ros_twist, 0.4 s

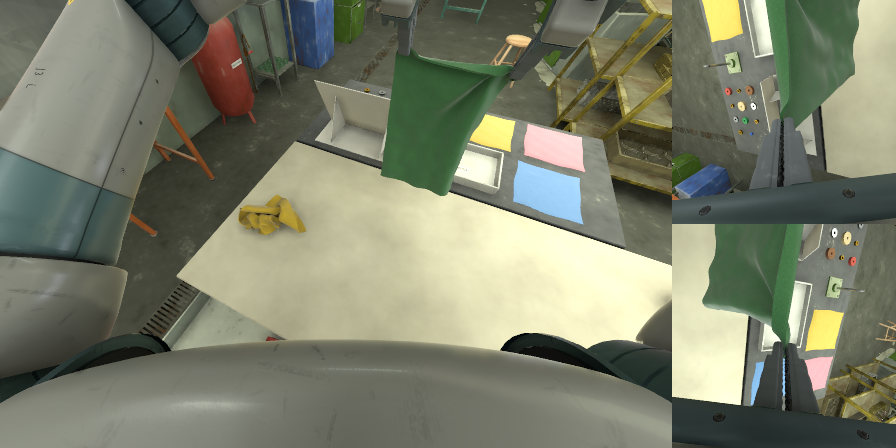R 606 -359 1349, 50 -24 -83, 75 -36 56, 4. L 707 -153 1350, 50 -24 -83, -75 37 -55, 3. Base. Head 0 58. Camera 126 -3 1558, 53 0 -85, 0 -100 0

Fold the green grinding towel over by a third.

right_twist: {linear: {x: 0.000, y: 0.000, z: 0.000}, angular: {x: 0.00, y: 0.00, z: 0.00}}
right_gripper: {position: 0.003}
left_twist: {linear: {x: 0.000, y: 0.000, z: 0.000}, angular: {x: 0.00, y: 0.00, z: 0.00}}
left_gripper: {position: 0.000}
cmd_vel: {linear: {x: 0.000, y: 0.000}, angular: {z: 0.000}}
head: {pan: 0.00, tilt: 0.00}
